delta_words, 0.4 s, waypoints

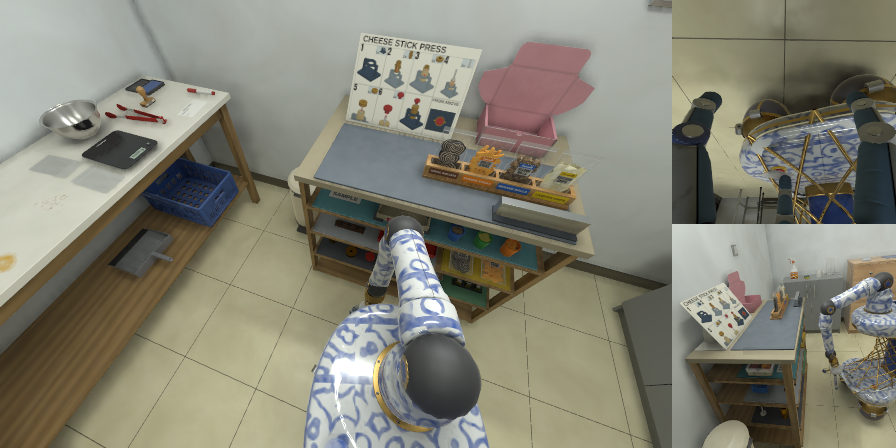R 122 1123 277, -10 95 -30, 66 -16 -73, 142, tips 0 -82 147, 71 41 147, -69 42 146. Base. Camera 1437, 0 82 58, 100 0 0

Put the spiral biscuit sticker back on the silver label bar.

R left 7 up 31 away 36 tipaway 0t500500500i500500500m500500500 B500500500
